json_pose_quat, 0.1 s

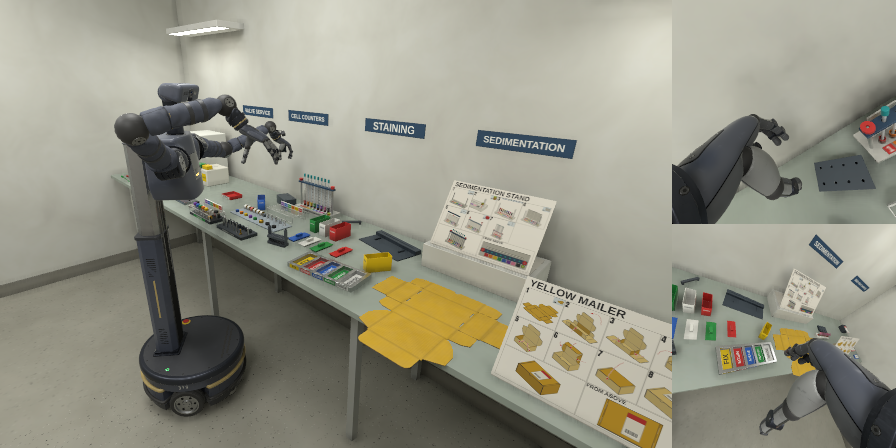R 424 -331 497, 0 0 -100, 100 0 0, 96, tips 15 -12 123, 21 106 124, 4 106 125, -13 107 122, -28 104 102. L 522 684 313, -3 2 -100, -78 -63 1, 60, tips 15 -9 125, 24 -84 126, 6 -84 125, -9 -40 66, -21 -39 59. Base. Camera 512 -1730 777, 14 92 -36, 99 -14 2
{"right": {"position": [0.424, -0.331, 0.497], "rotation": [0.001, 0.705, 0.709, 0.000], "gripper": 0.096, "thumb": [0.015, -0.012, 0.123], "index": [0.021, 0.106, 0.124], "middle": [0.004, 0.106, 0.125], "ring": [-0.013, 0.107, 0.122], "little": [-0.028, 0.104, 0.102]}, "left": {"position": [0.522, 0.684, 0.313], "rotation": [0.001, -0.903, 0.430, 0.017], "gripper": 0.060, "thumb": [0.015, -0.009, 0.125], "index": [0.024, -0.084, 0.126], "middle": [0.006, -0.084, 0.125], "ring": [-0.009, -0.040, 0.066], "little": [-0.021, -0.039, 0.059]}, "base": [0.000, 0.000, 0.000]}

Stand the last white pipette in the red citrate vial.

{"right": {"position": [0.425, -0.331, 0.496]}, "left": {"position": [0.522, 0.686, 0.311], "rotation": [0.001, -0.903, 0.429, 0.018], "thumb": [0.015, -0.010, 0.124], "index": [0.024, -0.085, 0.126], "ring": [-0.010, -0.040, 0.066], "little": [-0.022, -0.039, 0.059]}}
